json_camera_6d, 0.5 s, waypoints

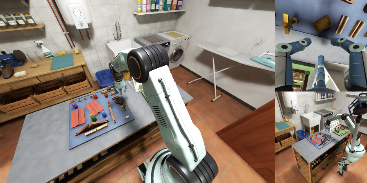R -137 15 770, 0 69 73, -22 -71 67, 52, tips 0 -34 146, 29 17 146, -30 17 146. Base. Camera 684, 0 -69 -73
{"arm": {"position": [-0.137, 0.015, 0.770], "rotation": [-0.976, 0.161, -0.150, -0.220, -0.710, 0.669], "gripper": 0.052, "thumb": [0.000, -0.034, 0.146], "index": [0.029, 0.017, 0.146], "middle": [-0.030, 0.017, 0.146]}, "base": [0.000, 0.000, 0.000]}

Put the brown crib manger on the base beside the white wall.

{"arm": {"position": [-0.177, 0.064, 0.795], "rotation": [-0.979, 0.148, -0.138, -0.203, -0.712, 0.672], "gripper": 0.053, "thumb": [0.000, -0.035, 0.146], "index": [0.030, 0.017, 0.146], "middle": [-0.030, 0.017, 0.146]}, "base": [0.000, 0.000, 0.000]}
